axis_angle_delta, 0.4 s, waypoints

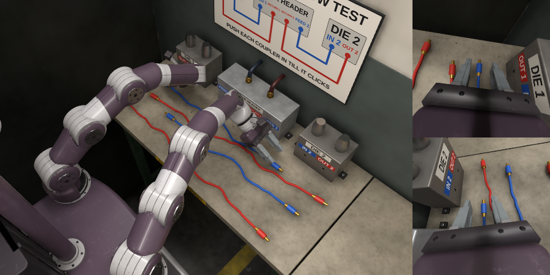R 606 -186 78, 12 -78 -62, -99 -14 -2, 44. L 589 331 78, 2 79 -62, 100 -3 0, 44. Base. Camera 41 -517 1117, 36 43 -83, 72 -69 -4

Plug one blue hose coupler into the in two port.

right position: 0.3 0.4 -1.1; rotation: -0.02 0.07 -1.00 2.8
left position: 0.3 0.3 -1.1; rotation: 0.03 -0.10 0.99 3.4
base: 0.0 0.0 0.0
